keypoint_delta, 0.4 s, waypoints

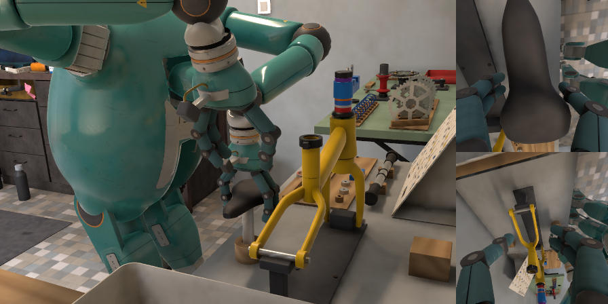R 8 210 645, 18 95 26, -82 0 58, 58, tips 0 -38 145, 12 37 147, -12 37 147. L 18 414 925, -1 100 0, -80 -1 60, 88, tips 0 53 145, 12 -51 147, -12 -52 147. Base. Camera 522, -2 30 95, 100 6 0

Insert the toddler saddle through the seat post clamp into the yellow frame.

R500500500496500503504500498t500501500i500500500m500500500 L500525500497501502504500497t500500500i500500500m500500500 B500500500
